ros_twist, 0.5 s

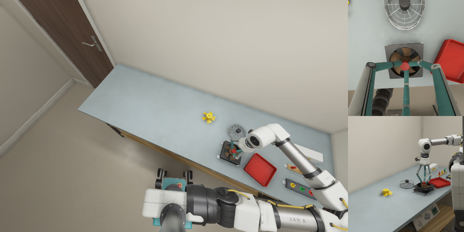R 324 -378 80, 0 -1 -100, -80 -60 0, 20, tips 0 -19 198, 12 8 199, -13 9 198. Base. Camera 119 -7 935, 45 4 -89, 8 -100 -1

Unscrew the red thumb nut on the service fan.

twist: {linear: {x: 0.000, y: 0.001, z: -0.001}, angular: {x: 0.01, y: 0.00, z: 2.02}}
gripper: {position: 0.017}
thumb: {thumb_x: 0.000, thumb_y: 0.000, thumb_z: 0.000}
index: {index_x: 0.000, index_y: 0.000, index_z: 0.000}
middle: {middle_x: 0.000, middle_y: 0.000, middle_z: 0.000}
cmd_vel: {linear: {x: 0.000, y: 0.000}, angular: {z: 0.000}}
